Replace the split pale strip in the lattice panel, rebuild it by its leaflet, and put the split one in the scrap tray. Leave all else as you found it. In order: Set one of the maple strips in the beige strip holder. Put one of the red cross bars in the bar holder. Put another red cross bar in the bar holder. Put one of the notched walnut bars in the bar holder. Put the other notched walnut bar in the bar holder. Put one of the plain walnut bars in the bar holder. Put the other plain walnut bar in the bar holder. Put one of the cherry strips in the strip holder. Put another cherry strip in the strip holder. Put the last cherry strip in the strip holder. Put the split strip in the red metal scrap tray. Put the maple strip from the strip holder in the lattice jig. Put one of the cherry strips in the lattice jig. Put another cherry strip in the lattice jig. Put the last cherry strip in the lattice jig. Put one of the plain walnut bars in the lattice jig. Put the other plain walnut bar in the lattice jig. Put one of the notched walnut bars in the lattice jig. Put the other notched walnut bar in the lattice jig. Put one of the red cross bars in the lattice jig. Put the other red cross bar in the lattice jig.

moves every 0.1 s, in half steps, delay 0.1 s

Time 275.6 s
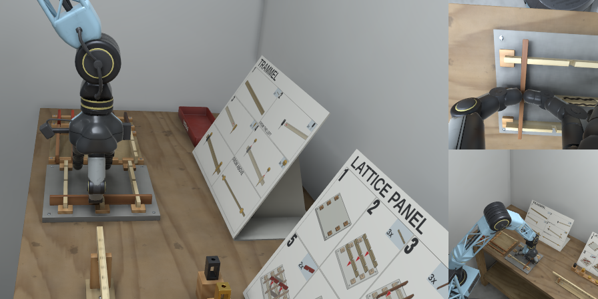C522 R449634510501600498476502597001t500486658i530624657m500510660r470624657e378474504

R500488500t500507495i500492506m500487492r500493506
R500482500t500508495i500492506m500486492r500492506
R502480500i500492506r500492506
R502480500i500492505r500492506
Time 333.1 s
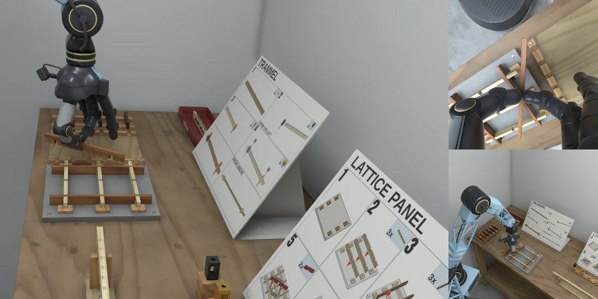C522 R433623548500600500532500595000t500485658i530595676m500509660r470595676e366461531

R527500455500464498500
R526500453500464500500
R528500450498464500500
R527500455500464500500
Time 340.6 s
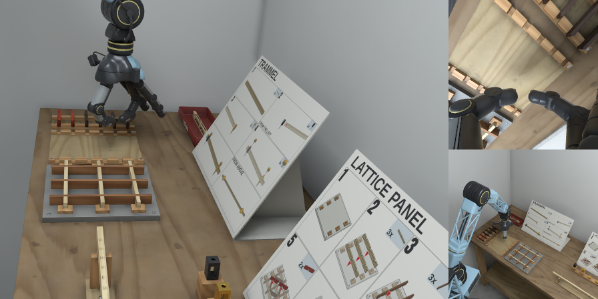C522 R446625594500600499568500573016t500479658i530624657m500518660r470624657e379469560

R501500587502536500500
R501500587500536500500
R501500587500536500500
R501500587500536498500
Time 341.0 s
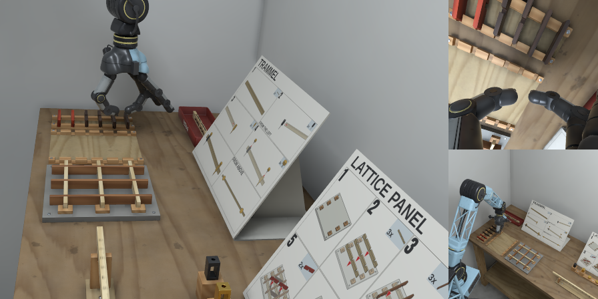C522 R447625611500600500583500555016t500479658i530624657m500518660r470624657e379472569

R502502583502534498500
R501508575502530500500e506520544
R500520561500524500500e511522539
R500528536500514500500
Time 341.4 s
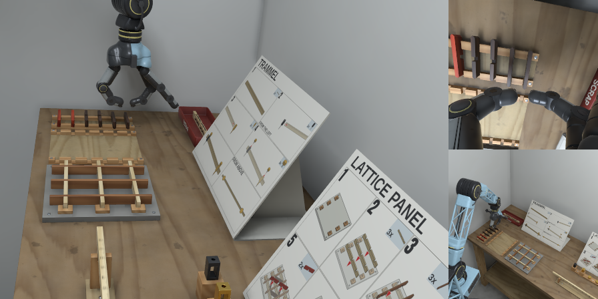C522 R447626628500600500595500532016t500479658i530624657m500518660r470624657e379476581

R499528516502506498500
R500518502502502498500
R500506498
hold
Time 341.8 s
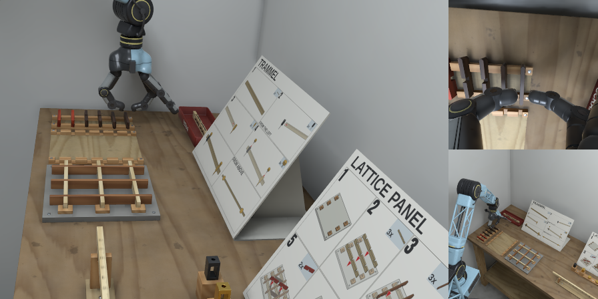C522 R447631633500600500597500525016t500479658i530624657m500518660r470624657e382479585

hold
R500506498499500504500
R502516500499500508500
R502524500499500508500
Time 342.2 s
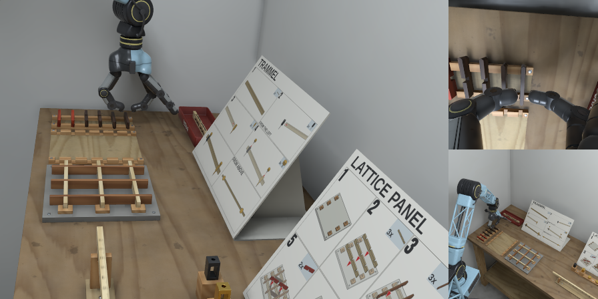C522 R447632633498600499597502525016t500479658i530624657m500518660r470624657e384481585

R502524498499500506500
R498516498
R500506500
hold
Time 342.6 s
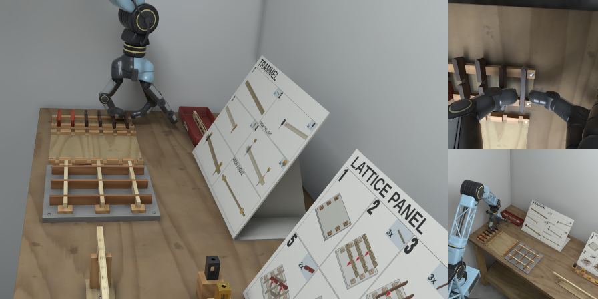C522 R447636633495600499597506525016t500479658i530624657m500518660r470624657e386483586

hold
Rt500501500m500498500
R500500500t500505500m500495500
hold
Rm500495500
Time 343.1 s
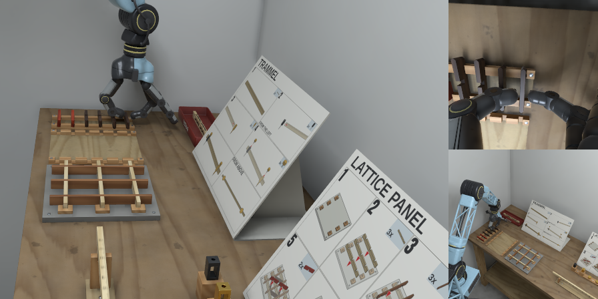C522 R447636633495600499597505525011t500481658i530624657m500516660r470624657e386483586

Rt500504500m500495500
Rm500495500
Rt500504500m500495500
Rt500504500m500496500
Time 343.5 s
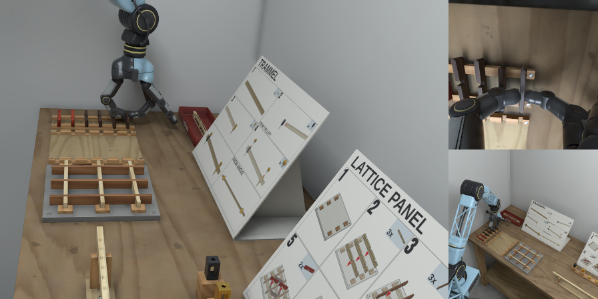C522 R447636633495600499597505525002t500485658i530624657m500511660r470624657e386483586

Rt500500499m500499499
Rt500503497i500498502m500494496r500497502
R500498500t500505496i500493506m500489493r500493506
R500488500t500508495m500487492r500492506
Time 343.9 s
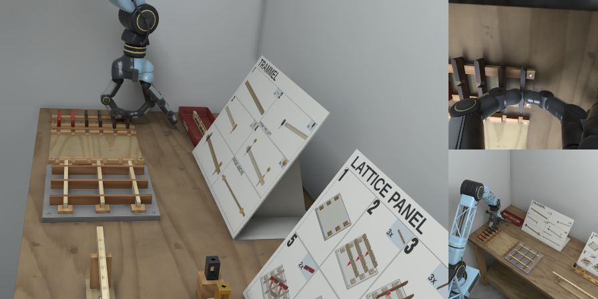C522 R447636633495600499597505525001t500485658i530624658m500509660r470622659e386483586

R500478500i500492506r500492506
R500472500t500509495i500492506m500486492r500492506
R500470500i500492506r500492505
R500470500i500492505r500492505
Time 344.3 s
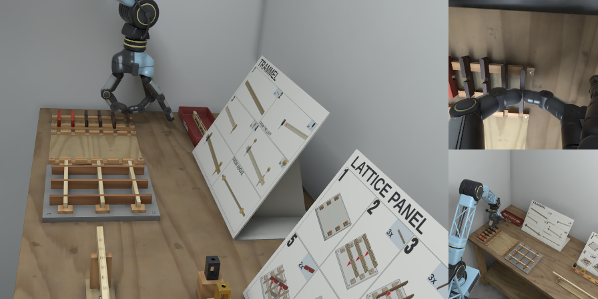C522 R447631633495600499597505525000t500485658i530613666m500509660r470613666e385481585

R501468496i500492505r500492505
R502468477500496500500i500493504r500492505
R504470455500490500500i500493504r500492504
R507480426500484500500i500494503r500492504
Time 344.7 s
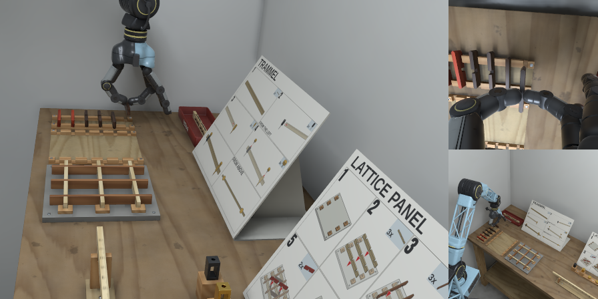C522 R447624629495600499596505529000t500485658i530603672m500509661r470602673e381476580

R508492405500478500500i500495502r500493504
R508498397500476500500i500496502
R508498395500476498500i500496502
R510500395500476498500
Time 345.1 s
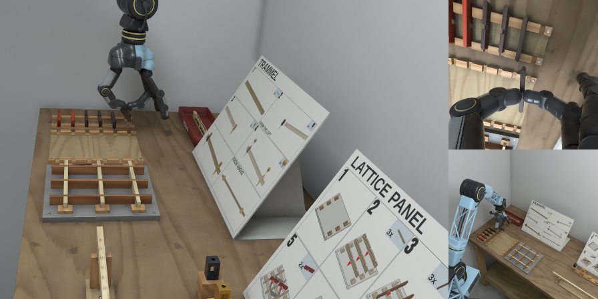C522 R449623610496600498590504542000t500485658i530598675m500509661r470596676e381473571

R510500395500476500500
R510500393500476500500
R510498393500476498500
R508500393500474498500
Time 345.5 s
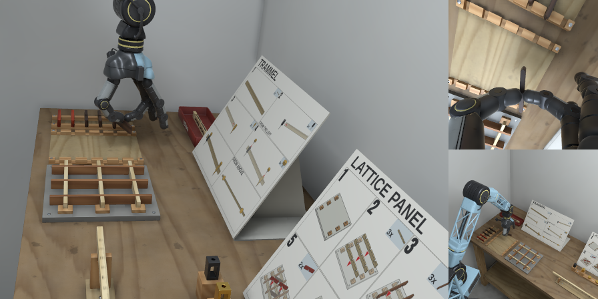C522 R451623587498600499581503558000t500485658i530596676m500509661r470595677e380470559

R508500395500474500500
R510500395500476500500
R510500395502476498500
R510500395502476498500
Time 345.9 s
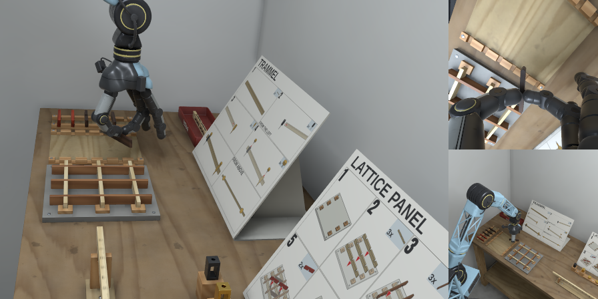C522 R454623562499600499567501575000t500485658i530596676m500509661r470595677e379468543

R508500395500478500500
R508506407500480500500
R507512426500482498500
R506520452500488498500
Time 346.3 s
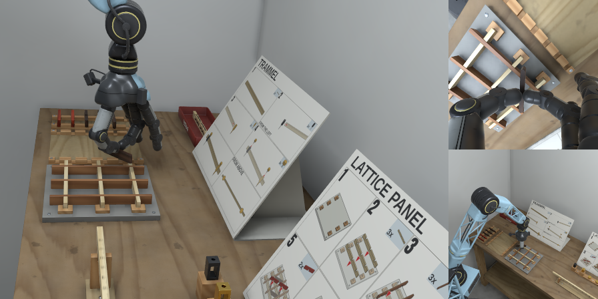C522 R455624544500600500555500583000t500485658i530596676m500509661r470595677e379468534

R502524477
R501518492
hold
hold
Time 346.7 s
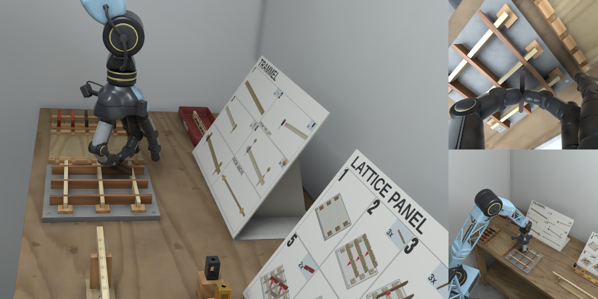C522 R456628539500600500552500585000t500485658i530596676m500509661r470595677e382470530

hold
R500502502493498493500
R500502502486498488500
R499504504488500492500
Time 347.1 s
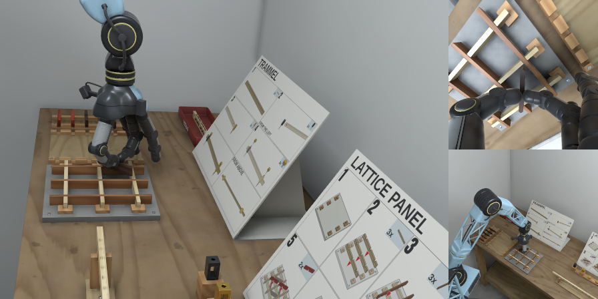C522 R456628538503600497552501586000t500485658i530596676m500509661r470595677e381469531

R498508502
R498510500
R496506503
R495502505
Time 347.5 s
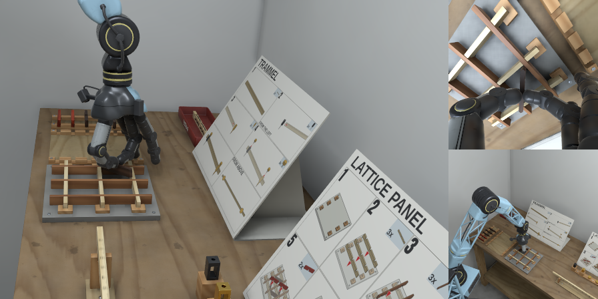C522 R456629539505600493552503585000t500485658i530596676m500509661r470595677e381469536

R496502503500498502500
R498504500503498506500
R500506500506500509500
R500508500506502509500
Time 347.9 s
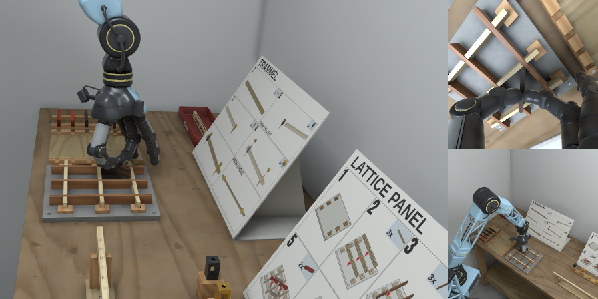C522 R455630539502600495551503586000t500485658i530596676m500509661r470595677e383470534

R502510500505502507500
R502510500503500506500
R500510500
R500510500
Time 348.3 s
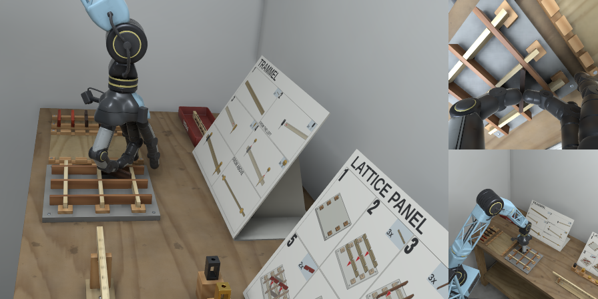C522 R456632539498600497552504586000t500485658i530596676m500509661r470595677e386472532

R500510500
R500510500
R500510500
hold
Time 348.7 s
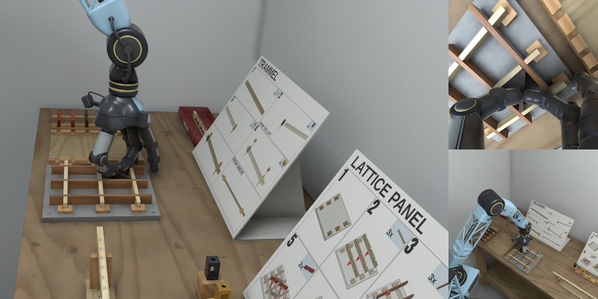C522 R456634539498600497552504585000t500485658i530596676m500509661r470595677e387474532

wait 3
Rt500505497m500493496
Rt500499500m500499500
Rm500501500
Rt500499500
Rt500498500m500502500
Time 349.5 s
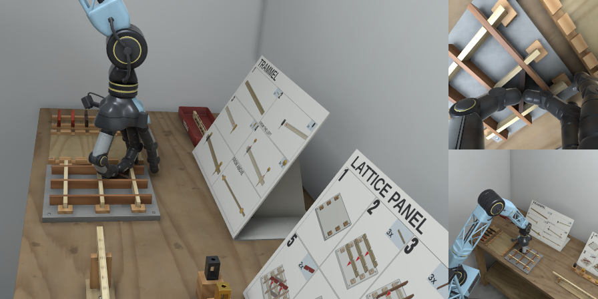C522 R456634539498600497552503585001t500485658i530596676m500509661r470595677e387474532

Rm500502500
Rt500495500i500502499m500506500r500502499
Rt500494500i500507496m500508500r500516491
R500500500500500500500t500496500i500521487r500517491
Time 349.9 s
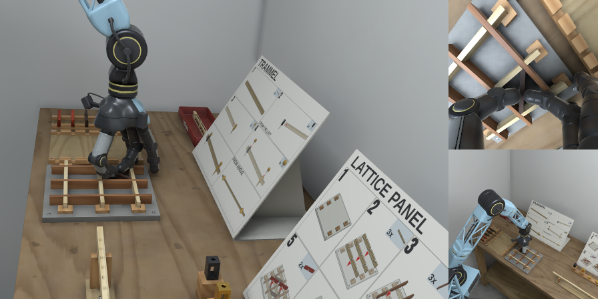C522 R456634539498600497552503585006t500483658i530596676m500512661r470595677e387474532

Ri500518489m500505500r500516490
Ri500516489r500514489
Ri500511491r500512491
Ri500509493r500510492
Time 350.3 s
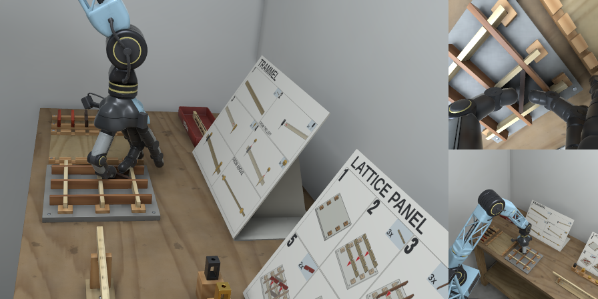C522 R456635539498600497552503585016t500479658i530616664m500519661r470614665e387474532

Rm500499500
R500492500r500502498
R500480500
R498466513500502500500r500501499
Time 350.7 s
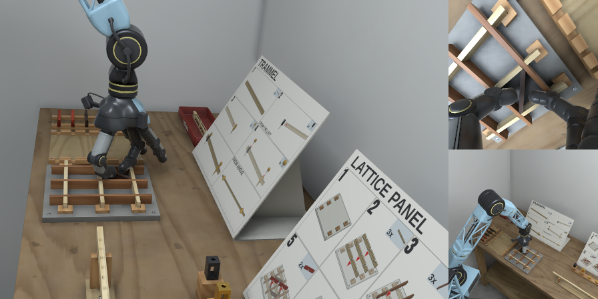C522 R456633539498600497552503586016t500479658i530625657m500518660r470624658e386473532

R493456532500508500500
R488462559500514500500
R485476586502520500500
R481492601502524500500
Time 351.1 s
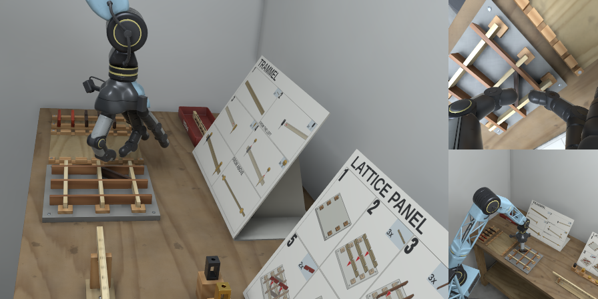C522 R454626546498600498556503582016t500479658i530625657m500518660r470624657e381469535

R480498605500524500500
R480498605500524500500e494498550
R480500605502526500500
R479500603502526500500
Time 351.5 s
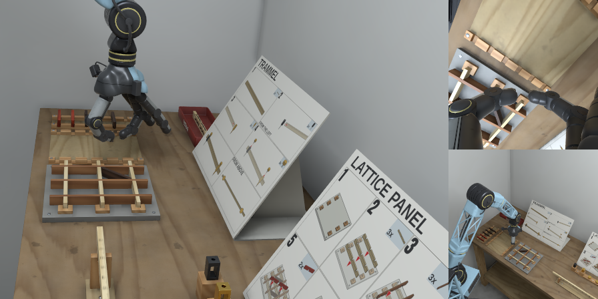C522 R450625571498600498572502569016t500479658i530625657m500518660r470625657e379468549

R480500605502524498500
R480500605502524498500
R479500603502524500500
R481500603502524500500
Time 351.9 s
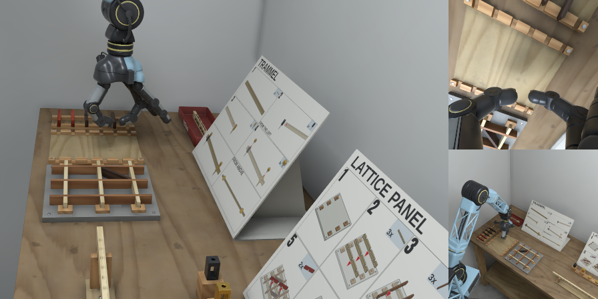C522 R446625590499600499583501556016t500479658i530625657m500518660r470625657e378468559

R481500603500524500500
R479500603500524498500
R480500605502524498500
R480504595502522498500
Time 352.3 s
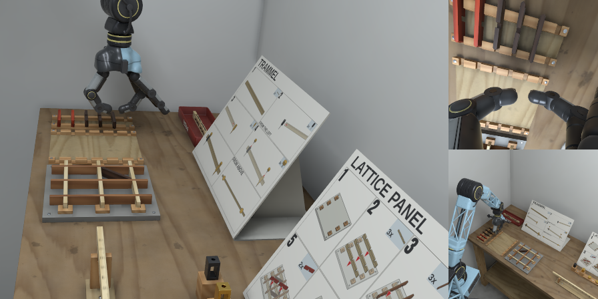C522 R442625613499600499592501540016t500479658i530625657m500518660r470625657e376470572

R486514582502518500500
R490524557502514500500
R495530527
R497524507
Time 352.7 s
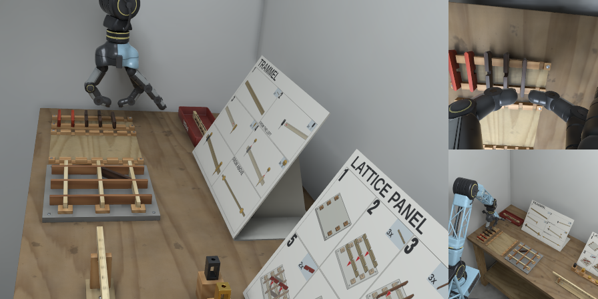C522 R438629631500600500597500525016t500479658i530625657m500518660r470625657e376475584

R500512500
R500502500500500500500
hold
hold
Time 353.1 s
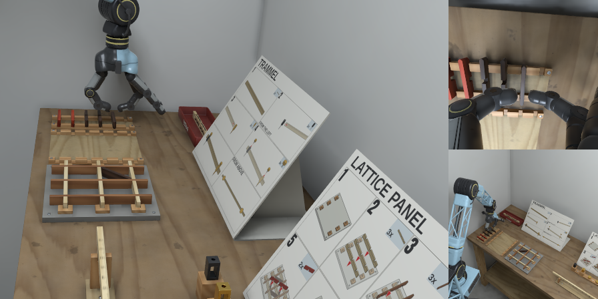C522 R438631631500600500597500525016t500479658i530625657m500518660r470625657e377475585

R502506500499500504500
R502514502499500508500
R504522501499502506500
R502526500499502504500
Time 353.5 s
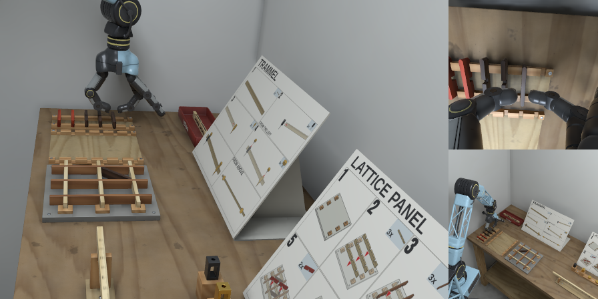C522 R438632631497600499597503525016t500479658i530625657m500518660r470625657e379477585

R500516500
R500506500500500502500
hold
hold
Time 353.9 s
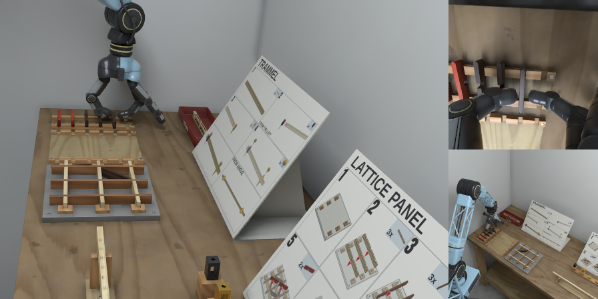C522 R438636631495600499597506524016t500479658i530625657m500518660r470625657e382480586

R500500500t500502500m500498500
Rt500505500m500495500
Rm500494500
Rt500505500m500494500
Rt500504500m500494500
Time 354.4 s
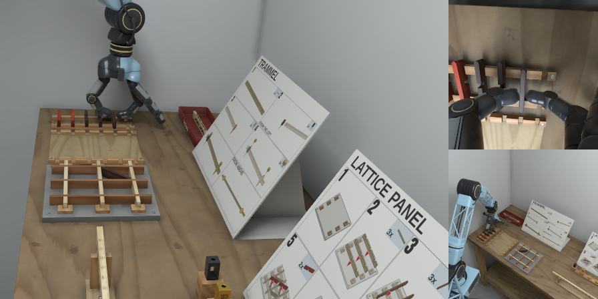C522 R438636631495600499597505524009t500482658i530625657m500514661r470625657e382480586

Rt500504500m500494500
Rt500504499
Rt500502499m500499499
Rt500503497i500499501m500494496r500498502
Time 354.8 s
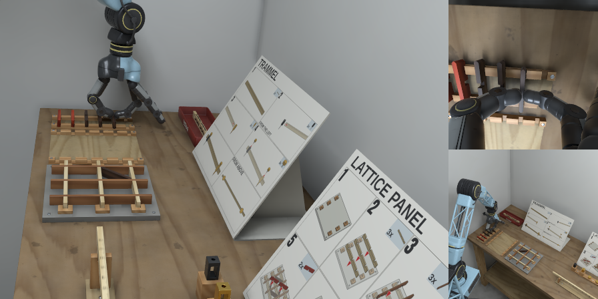C522 R438636631495600499597505524000t500485659i530625657m500509661r470625657e382479586

Rt500505496i500495504m500489493r500493506
Rt500508495i500491507m500485491
Rt500508495i500492507r500492506
R500498500t500509494i500492506r500492506
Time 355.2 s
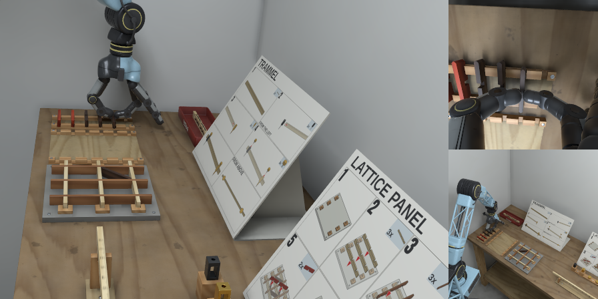C522 R438636631495600499597505524000t500485659i530618663m500509661r470619662e382480586

R500488500i500492506r500492506
R500478500i500492505r500492505
R500470500i500492505r500492505
R500468500i500492505r500492505
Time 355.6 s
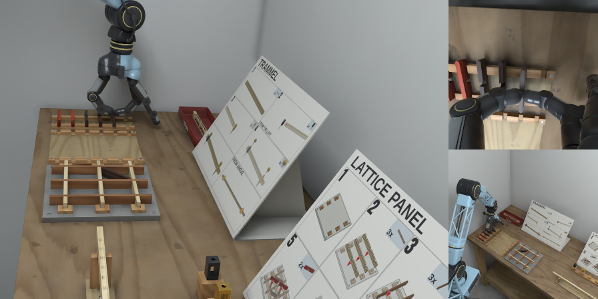C522 R438634631495600499597505524000t500485659i530610668m500509661r470610668e380478585

R500466498i500492504r500492505
R501466492500498500500i500494503r500492504
R503468469500494500500
R502472441500488500500i500495502r500495502
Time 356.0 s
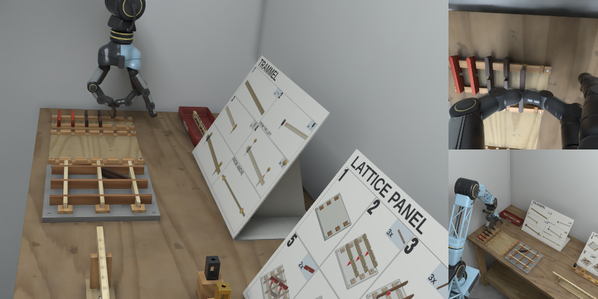C522 R438627631495600499597505525000t500485659i530600674m500509661r470601674e377475583

R503484412500484500500
R504494398500480498500
R503500390500478498500
R503500390500478500500
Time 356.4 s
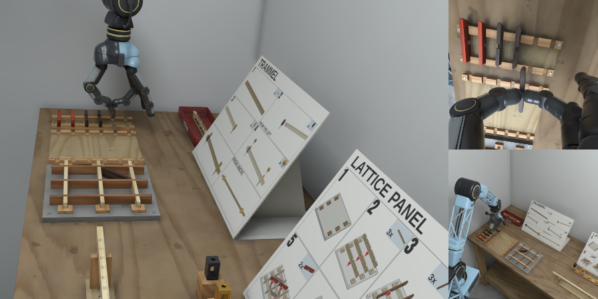C522 R439623611496600499592504538000t500485659i530596676m500509661r470596676e374468569

R503500388500480500500
R505500388500480500500
R503498390500478500500
R505498389500478498500
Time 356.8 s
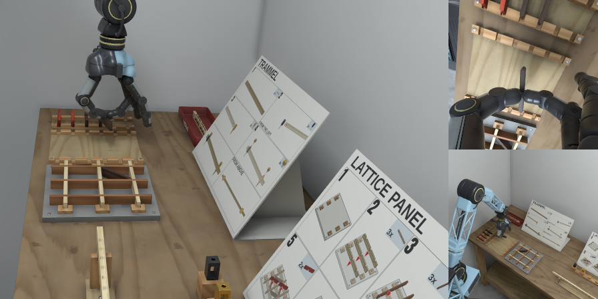C522 R440623590497600499586503550000t500485659i530596676m500509661r470596676e373466560

R503500390500478498500
R503500390500480500500
R505500389500480500500
R505500389500478498500
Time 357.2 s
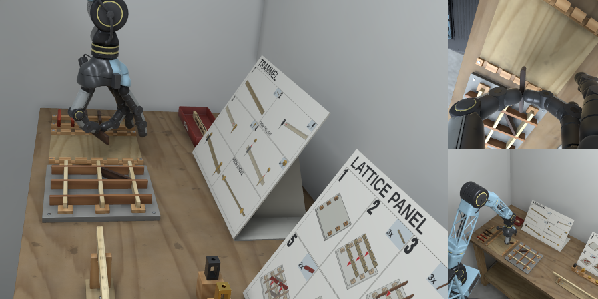C522 R441623563498600500576502565000t500485659i530596676m500509661r470596676e372463544

R503500390500478498500
R503500390500478498500
R505500388500480500500
R503500390500480500500
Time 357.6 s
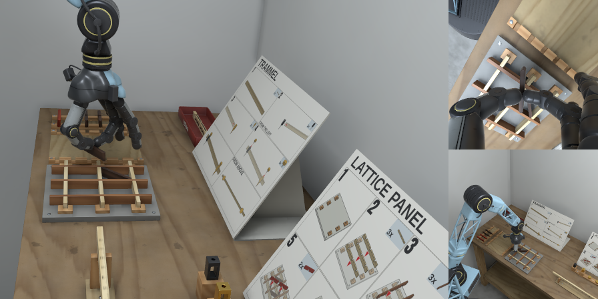C522 R442623542499600500565500576000t500485659i530596676m500509661r470596676e371463535

R503504402500482500500
R504510418500484498500e504510451
R503520447500490498500
R499526474498496500500
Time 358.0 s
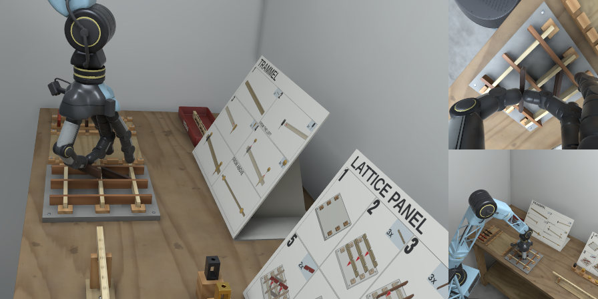C522 R443624519500600501553499585000t500485659i530596676m500509661r470596676e371465521

R499518494498498500500
hold
hold
hold
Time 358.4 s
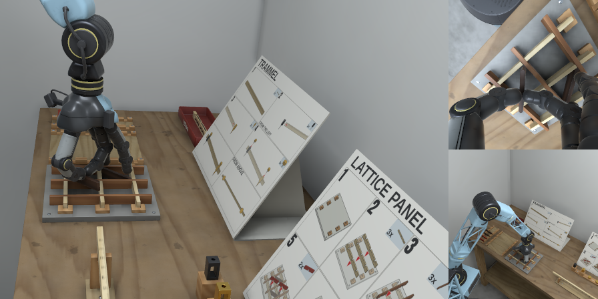C522 R443627517500600500552500586000t500485659i530596676m500509661r470596676e373466521

Ri500507497r500507496
R500500500i500509496r500509496
Ri500509495r500509495
Ri500508495r500508495
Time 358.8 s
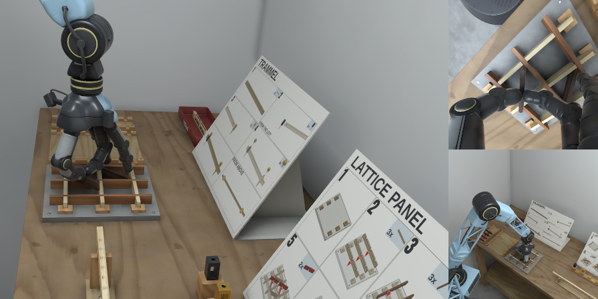C522 R443627518500600500552500586000t500485659i530601674m500509661r470601673e373466521

Ri500508495r500508495
R500500500i500508495r500508495
Ri500508495r500508495
Ri500508494r500508494
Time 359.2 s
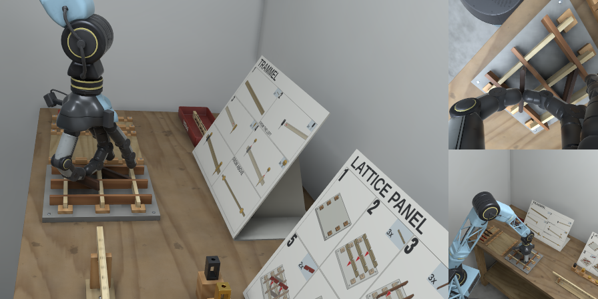C522 R443628518500600500552500586000t500485659i530611668m500509661r470611667e373466521

hold
hold
R500500502495500493500
R498502502489500486500
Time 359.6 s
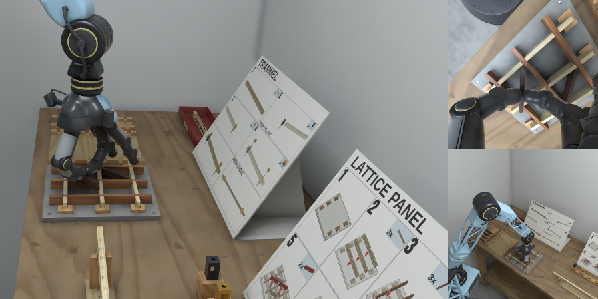C522 R443628518500600500552500586000t500485659i530618662m500509661r470619662e373466521

R498504502492500489500
R498508500497500494500
R500510498
R496506503
